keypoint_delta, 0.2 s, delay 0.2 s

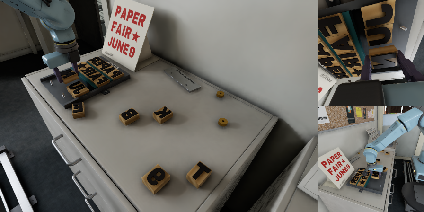R -291 380 590, 0 100 -1, -68 0 -73, 49. Base. Camera 434, 2 67 74, 100 -2 0

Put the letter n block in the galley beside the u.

R497502503495499494505500510 B500500500
